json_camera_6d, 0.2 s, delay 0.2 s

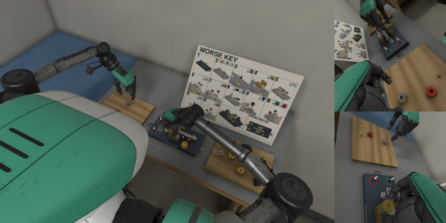R 15 74 950, 0 64 76, -45 -68 57, 16, tips 15 26 124, 16 70 125, 7 44 70, -10 41 63, -21 40 57. L -181 -73 1067, -1 64 76, -88 -37 30, 32, tips 15 -15 124, 15 -79 126, 6 -44 74, -10 -40 66, -21 -39 59. Base. Camera 849, 1 -64 -77
{"right": {"position": [0.015, 0.074, 0.950], "rotation": [-0.891, 0.347, -0.295, -0.455, -0.682, 0.573], "gripper": 0.016, "thumb": [0.015, 0.026, 0.124], "index": [0.016, 0.070, 0.125], "middle": [0.007, 0.044, 0.070], "ring": [-0.010, 0.041, 0.063], "little": [-0.021, 0.040, 0.057]}, "left": {"position": [-0.181, -0.073, 1.067], "rotation": [-0.472, 0.671, -0.571, -0.881, -0.366, 0.299], "gripper": 0.032, "thumb": [0.015, -0.015, 0.124], "index": [0.015, -0.079, 0.126], "middle": [0.006, -0.044, 0.074], "ring": [-0.010, -0.040, 0.066], "little": [-0.021, -0.039, 0.059]}, "base": [0.000, 0.000, 0.000]}

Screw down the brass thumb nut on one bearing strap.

{"right": {"position": [0.016, 0.073, 0.950], "rotation": [-0.891, 0.346, -0.294, -0.455, -0.682, 0.573], "gripper": 0.004, "thumb": [-0.002, 0.034, 0.125], "index": [0.032, 0.061, 0.125], "middle": [0.007, 0.044, 0.069], "ring": [-0.010, 0.041, 0.063], "little": [-0.021, 0.040, 0.057]}, "left": {"position": [-0.181, -0.073, 1.067], "rotation": [-0.472, 0.671, -0.572, -0.881, -0.366, 0.299], "gripper": 0.032, "thumb": [0.015, -0.014, 0.124], "index": [0.015, -0.080, 0.125], "middle": [0.006, -0.044, 0.074], "ring": [-0.010, -0.040, 0.066], "little": [-0.021, -0.039, 0.059]}, "base": [0.000, 0.000, 0.000]}
